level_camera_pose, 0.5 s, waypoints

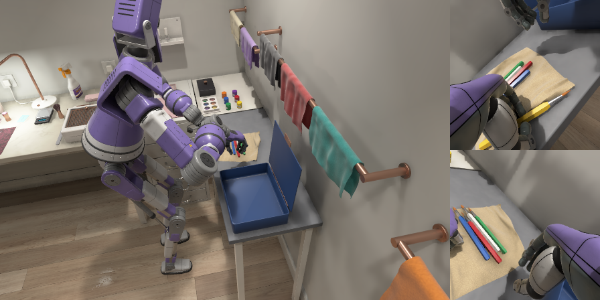R -14 948 1091, 0 100 0, 87 0 49, 22, tips 15 28 125, 21 65 126, 4 66 125, -12 66 122. L -106 1040 1218, 0 100 -1, -99 0 14, 4, tips 18 -33 106, 18 -59 108, 6 -43 74, -10 -40 66. Base. Camera 1757, -4 65 76, 100 6 0
R496737523500600500587500549022t500500500i500500500m500500500r500500500 L473760555500600499401500514004t500500500i500500500m500500500r500500500 B500500500

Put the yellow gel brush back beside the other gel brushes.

L473760555500600499401500514000t500497499i501505498m500500497r500500497
